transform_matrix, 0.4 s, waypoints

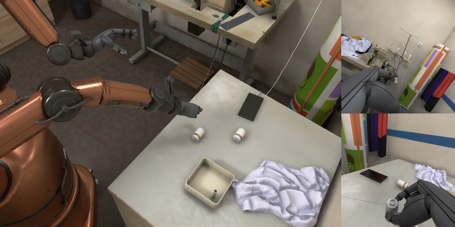R 709 128 795, 36 53 -77, 83 -55 1, 11, tips 12 22 104, 13 54 105, 5 37 54, -8 35 48. L 489 213 1064, 93 -35 -11, -36 -93 -6, 81, tips 13 10 103, 18 -89 104, 3 -89 105, -11 -90 102. Camera 525 -497 1599, 9 60 -79, 99 -13 1
right matrix: 0.421 0.835 0.356 0.709 0.646 -0.551 0.529 0.128 0.637 0.007 -0.771 0.795; gripper: 0.011; thumb: 0.012 0.022 0.104; index: 0.013 0.054 0.105; middle: 0.005 0.037 0.054; ring: -0.008 0.035 0.048
left matrix: 0.083 -0.358 0.930 0.489 -0.098 -0.932 -0.350 0.213 0.992 -0.062 -0.113 1.064; gripper: 0.081; thumb: 0.013 0.010 0.103; index: 0.018 -0.089 0.104; middle: 0.003 -0.089 0.105; ring: -0.011 -0.090 0.102

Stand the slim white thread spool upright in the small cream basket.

right matrix: 0.490 0.768 0.413 0.714 0.593 -0.641 0.487 0.036 0.638 0.007 -0.770 0.806; gripper: 0.000; thumb: 0.014 0.034 0.101; index: 0.015 0.042 0.102; middle: 0.005 0.037 0.053
left matrix: 0.084 -0.358 0.930 0.489 -0.098 -0.932 -0.350 0.213 0.992 -0.062 -0.113 1.064
